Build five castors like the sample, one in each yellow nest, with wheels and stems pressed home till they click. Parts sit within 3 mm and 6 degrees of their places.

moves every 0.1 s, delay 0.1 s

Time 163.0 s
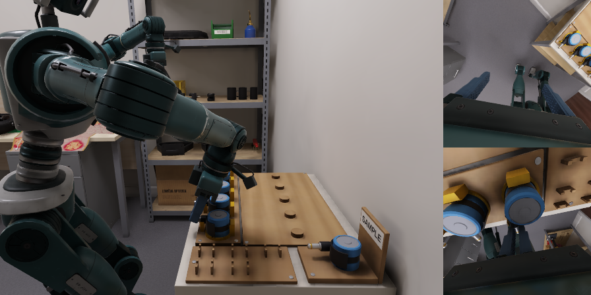C516 R482589410461592500499500400009e472512346 L441525533499600500539500408110e387486582

hold
hold
R508501498
R500501498
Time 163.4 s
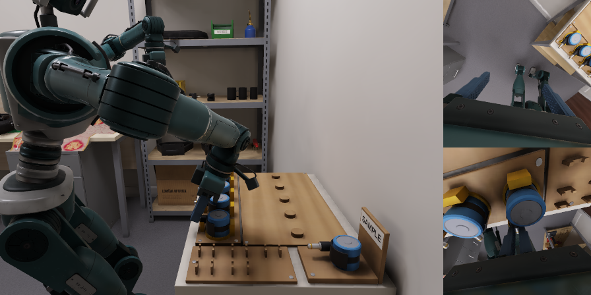C516 R482589410459591500498499400009e473512347 L440525533500600500539500408110e387486582

R496500498
R494500499
R494500500
hold
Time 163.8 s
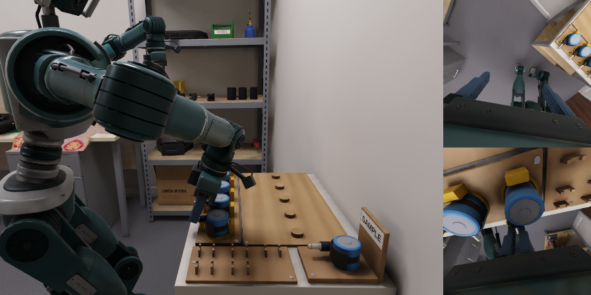C516 R481589410463593500498500400009e472512345 L441525533499600500540500408110e387486582

R497499500
hold
hold
R499499500
R501500500500500501510
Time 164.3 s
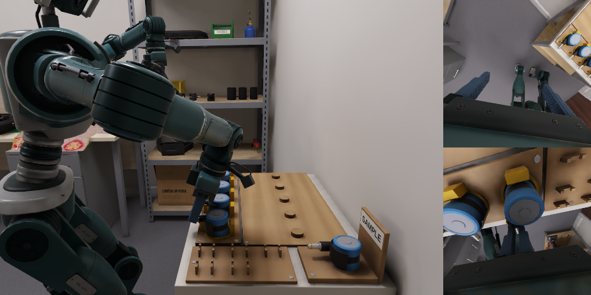C516 R481589410464593500499500400009e471512345 L441525533499600500539500408110e387486582

R502500500500500501508
hold
hold
R499499500
